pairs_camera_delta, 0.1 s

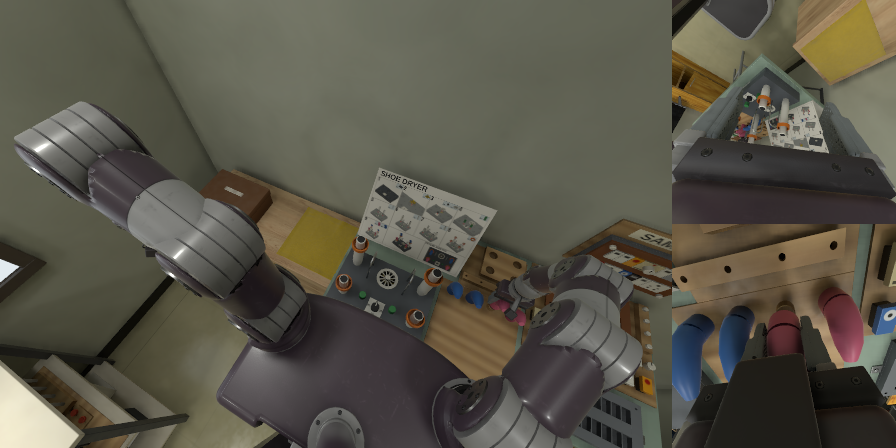R 557 269 915, 1 52 85, 89 39 -25, 40. L -296 74 706, 44 42 79, -14 -84 53, 94. Base. Camera 992, 0 -53 -85

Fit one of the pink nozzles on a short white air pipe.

R: position x=-19 y=-21 z=-43 rotation rx=-0.1 ry=+0.4 rz=+1.5 grip=-39 | L: position x=+0 y=+0 z=+0 rotation rx=+0.0 ry=+0.1 rz=-0.1 | base forward=+0 left=+0 turn_left=+0.0
